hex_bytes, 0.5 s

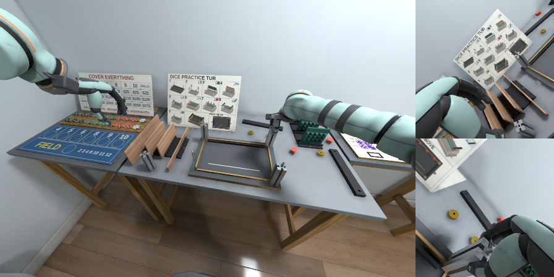R 282 400 486, 0 100 -3, 19 3 98, 22, tips 13 22 104, 20 56 105, 5 57 105. L -254 195 313, 0 100 0, -20 0 -98, 40, tips 13 -13 104, 20 -66 105, 5 -65 105. Base. Camera 518, -2 67 74, 100 3 0

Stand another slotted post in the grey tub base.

8058098C0800800800E8880080080080080080080080080080080080080080080080A800800800800800800800800800800800800
